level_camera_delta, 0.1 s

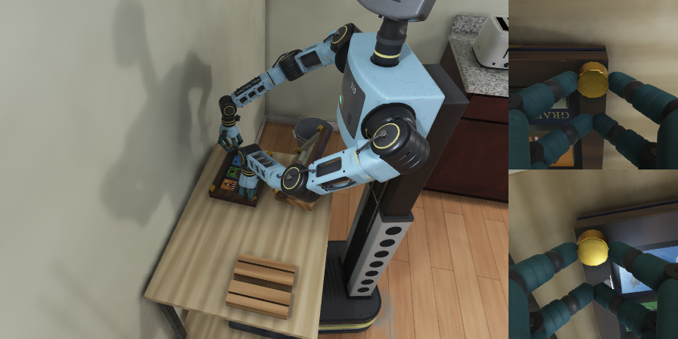R -130 1025 1101, -2 100 -5, 90 0 -44, 19, tips 18 -18 130, 19 17 130, -19 6 127, -19 -6 127. L -43 1026 831, -5 100 1, -29 0 -96, 19, tips 19 17 130, 19 -18 131, -19 -7 128, -19 6 128. Base. Camera 1089, -2 73 68, 100 2 0

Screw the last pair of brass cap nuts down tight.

R491500509500582500486t501512496i500483494m500495498r500506497 L507500510500581500485t500494498i500509497m500500501r500500501 B500500500
